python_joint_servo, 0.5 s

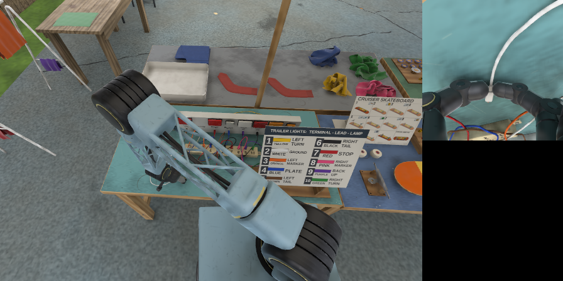R joints -54 66 -2 111 -99 18 96, 478 385 856, 32 -13 -94, 56 82 7, 4, tips 0 -18 158, 30 118 163, 0 10 161, -30 107 171. Torso joints 773. Base. Head -2 57. Camera 10 201 1912, 55 -2 -83, -3 -100 0
arm.servo_j([-0.937, 1.157, -0.033, 1.946, -1.724, 0.315, 1.684])
arm.gripper.move(0.004)
arm.move_thumb(0.000, -0.018, 0.158)
arm.move_index(0.030, 0.118, 0.163)
arm.move_middle(0.000, 0.010, 0.161)
arm.move_ring(-0.030, 0.107, 0.171)
torso.move(0.773)
base.move(0.000, 0.000, 0.000)
head.move(-0.027, 0.988)

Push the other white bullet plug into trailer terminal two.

arm.servo_j([-0.921, 1.095, -0.009, 1.974, -1.580, 0.343, 1.522])
arm.gripper.move(0.000)
arm.move_thumb(0.000, -0.008, 0.153)
arm.move_index(0.030, 0.108, 0.170)
arm.move_middle(0.000, -0.005, 0.151)
arm.move_ring(-0.030, 0.099, 0.175)
head.move(-0.029, 0.987)
